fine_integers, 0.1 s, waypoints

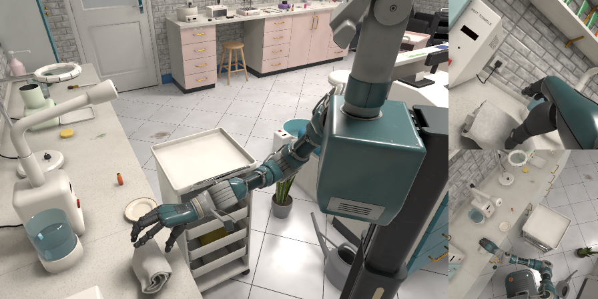R 486 185 965, 49 51 -71, 50 50 71, 88, tips 15 -5 124, 21 95 127, 4 100 125, -12 99 122, -28 99 105. Camera 150 605 1610, 26 -78 -57, -95 -30 -1
48616,18531,96460,10204,24666,10332,8820,1516,-534,12426,2075,9525,12721,402,10046,12523,-1242,9905,12163,-2801,9878,10530

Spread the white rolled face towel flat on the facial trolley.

48281,18157,93295,10134,24654,10363,8343,1507,-451,12446,2074,9299,12527,404,9416,12522,-1242,9405,12163,-2801,9578,10630
